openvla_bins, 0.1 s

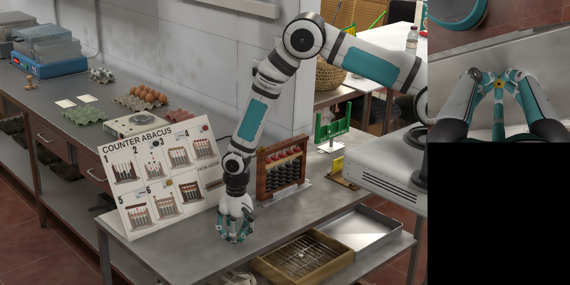R 65 279 1715, 0 91 41, -88 -19 44, 18, tips 0 -17 146, 17 -5 145, 11 14 146, -10 14 145, -16 -6 145. Base. Camera 987, 0 -91 -41

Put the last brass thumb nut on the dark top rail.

129 113 124 128 116 123 5 128 128 128 128 128 128 128 128 128 128 128 128 128 128 128 128 128 128
